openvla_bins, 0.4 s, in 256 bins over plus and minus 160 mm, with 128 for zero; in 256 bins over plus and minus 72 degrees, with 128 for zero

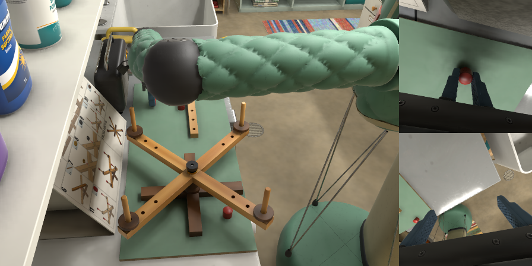R -8 -538 1377, 0 75 66, 24 -64 73, 110. L -157 -110 1250, -1 76 65, -7 -65 75, 23. Camera 769, 1 -75 -66

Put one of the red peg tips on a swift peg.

128 128 128 128 128 128 255 128 103 103 128 128 128 0
